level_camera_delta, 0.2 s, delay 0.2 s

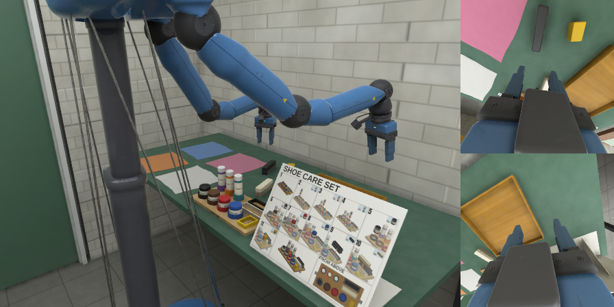R 508 408 1099, 16 98 7, 38 0 -93, 64. L 155 498 1565, 0 100 0, 87 0 -49, 51. Base. Camera 680, -1 33 94, 100 3 0

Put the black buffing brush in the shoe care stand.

R500500500 L500500500500500500500 B506512465
